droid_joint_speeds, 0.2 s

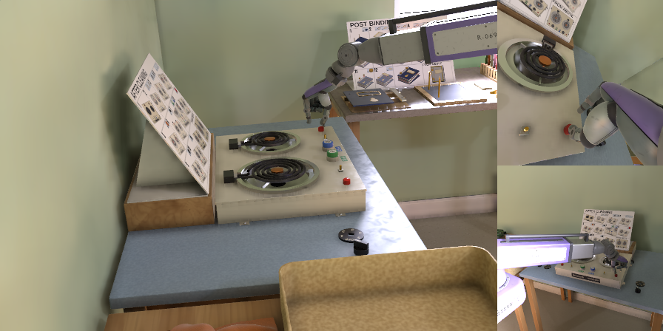R joints 30 78 99 7 -42 -12, 650 -311 95, 0 0 -100, 93 -38 0, 11, tips 15 27 122, 15 69 123, 7 37 87, -8 32 79, -18 32 70. Torso joints 692. Base. Camera 662 1345 662, 11 -91 -39, -99 -9 -8

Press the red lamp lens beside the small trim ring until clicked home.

[0.00, 0.00, 0.017, 0.00, 0.00, 0.01, 0.89, 0.000, 0.000, 0.000, 0.000, 0.000, 0.000, 0.000, 0.000, 0.000, 0.000, 0.000, 0.000, 0.000, 0.000, 0.000, 0.000, 0.000, 0.000, 0.00]
